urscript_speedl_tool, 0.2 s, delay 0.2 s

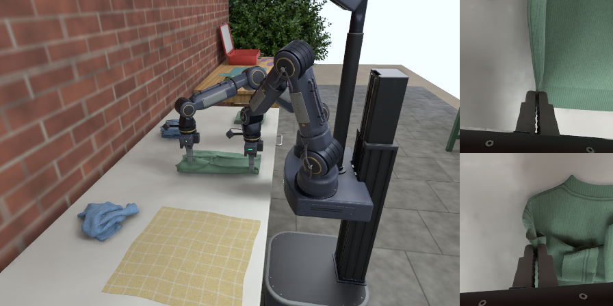R -181 586 1098, 0 100 0, 8 0 100, 4. L 73 610 1065, 0 100 0, 16 -1 99, 2. Base. Camera 1457, -1 46 89, 100 3 0

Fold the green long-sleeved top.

speedl(in_tool([-0.007, 0.084, -0.005, 0.00, 0.00, 0.14]), a=5) # right
rq_move(250) # right
speedl(in_tool([-0.002, 0.037, 0.003, 0.00, 0.00, -0.03]), a=5) # left
rq_move(255) # left
set_base([0.000, 0.000, 0.00])
